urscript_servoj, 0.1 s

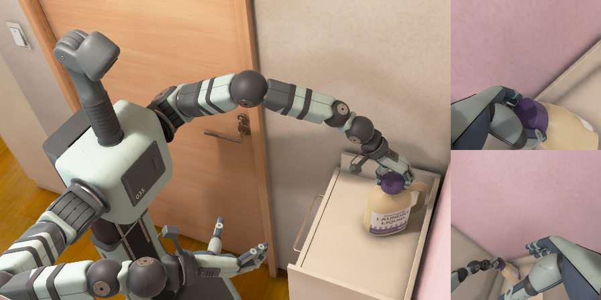R joints 146 58 53 106 14 -25 30, 514 -119 464, -6 98 -18, 96 1 -27, 81, tips 13 -10 103, 18 89 104, 3 90 105, -11 90 102. L joints 124 2 -25 67 -16 -20 18, 677 338 197, 0 -1 -100, -96 -28 0, 50, tips 13 -9 104, 17 -71 105, 3 -72 105, -11 -66 102. Torso joints 832. Camera 861 -531 1284, -44 52 -73, 84 53 -13
servoj([2.5460, 1.0197, 0.9204, 1.8456, 0.2370, -0.4441, 0.5253]) # right
rq_move(0) # right
set_thumb([0.013, -0.010, 0.103]) # right
set_index([0.018, 0.089, 0.104]) # right
set_middle([0.003, 0.090, 0.105]) # right
set_ring([-0.011, 0.090, 0.102]) # right
servoj([2.1676, 0.0330, -0.4279, 1.1607, -0.2879, -0.3577, 0.3161]) # left
rq_move(98) # left
set_thumb([0.013, -0.009, 0.104]) # left
set_index([0.017, -0.071, 0.105]) # left
set_middle([0.003, -0.072, 0.105]) # left
set_ring([-0.011, -0.066, 0.102]) # left
set_torso([0.832])

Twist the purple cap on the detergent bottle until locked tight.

servoj([2.5394, 1.0128, 0.9207, 1.8342, 0.2330, -0.4484, 0.5256]) # right
servoj([2.0902, 0.1952, -0.4220, 0.9942, -0.5995, -0.3952, -0.0097]) # left
rq_move(145) # left
set_thumb([0.014, -0.045, 0.094]) # left
set_index([0.017, -0.050, 0.102]) # left
set_middle([0.004, -0.059, 0.103]) # left
set_ring([-0.010, -0.063, 0.101]) # left
